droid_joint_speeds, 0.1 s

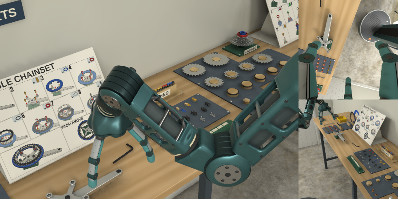R joints -64 26 111 -34 -108 -144, 319 357 236, 0 0 -100, -99 -16 0, 148, tips 0 -84 153, 73 42 153, -73 42 153. Torso joints 823. Base. Camera -331 500 843, 78 -28 -56, -36 -93 -3

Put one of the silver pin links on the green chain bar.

[0.01, 0.00, 0.00, 0.01, 0.00, 0.00, 0.00, 0.000, 0.000, 0.000, 0.000, 0.000, 0.000, 0.000, 0.000, 0.000, 0.000, 0.000, 0.000, -0.13]
